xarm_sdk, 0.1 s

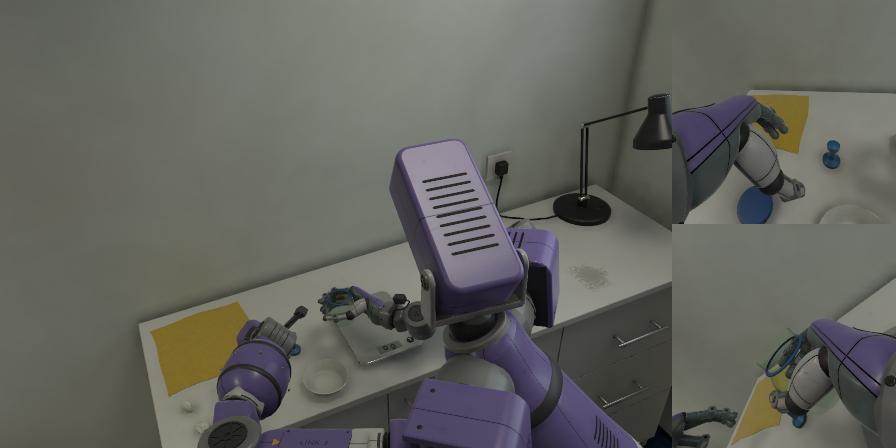R 476 -260 119, 81 57 -12, 58 -81 3, 29, tips 15 22 122, 21 72 123, 4 62 123, -12 68 120. L 550 -123 107, -3 -43 -90, -97 22 -8, 71, tips 15 -4 124, 24 -89 126, 6 -90 125, -10 -40 66. Camera -30 694 1078, 36 -75 -56, -92 -39 -7
right.set_servo_cartesian([476.1, -260.1, 119.3, 166.6, -82.9, 48.8])
right.set_gripper_position(260)
right.move_thumb(14.8, 22.4, 122.5)
right.move_index(21.1, 71.7, 123.2)
right.move_middle(4.4, 61.8, 123.4)
right.move_ring(-12.4, 68.3, 120.1)
left.set_servo_cartesian([550.2, -122.8, 106.9, -175.2, -25.4, -104.8])
left.set_gripper_position(625)
left.move_thumb(14.8, -3.8, 124.1)
left.move_index(23.9, -89.3, 125.6)
left.move_middle(6.3, -89.6, 124.9)
left.move_ring(-9.7, -40.2, 65.6)

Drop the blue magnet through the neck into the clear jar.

right.set_servo_cartesian([476.1, -260.3, 119.3, 166.5, -82.9, 48.9])
right.set_gripper_position(129)
right.move_thumb(17.6, 52.3, 114.5)
right.move_index(20.5, 60.7, 121.7)
right.move_middle(4.7, 53.0, 119.7)
right.move_ring(-12.1, 62.4, 118.5)
left.set_servo_cartesian([547.7, -139.6, 109.8, -175.4, -31.8, -98.2])
left.set_gripper_position(627)
left.move_thumb(14.9, -3.6, 124.0)
left.move_index(23.8, -89.2, 125.6)
left.move_middle(6.5, -89.7, 124.7)
left.move_ring(-9.8, -40.9, 64.9)
